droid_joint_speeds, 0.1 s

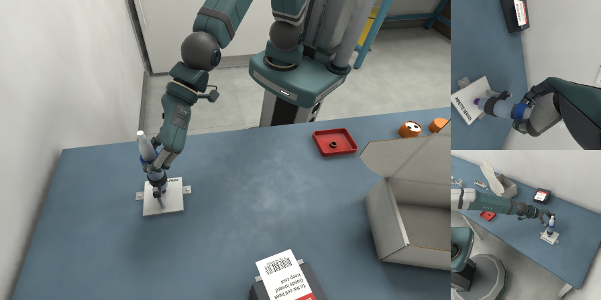R joints -15 21 99 7 -58, 693 143 158, 55 -38 -74, 55 84 -2, 33, tips 15 23 124, 22 70 125, 4 71 125. Torso joints 487. Base. Camera 793 480 576, -43 -46 -78, -74 68 0

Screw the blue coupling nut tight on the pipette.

[0.08, 0.32, -0.85, 1.23, 1.53, 0.81, -0.003, -0.036, 0.015, 0.001, 0.024, 0.010, -0.003, 0.022, 0.009, 0.000, 0.000, 0.000, 0.00]
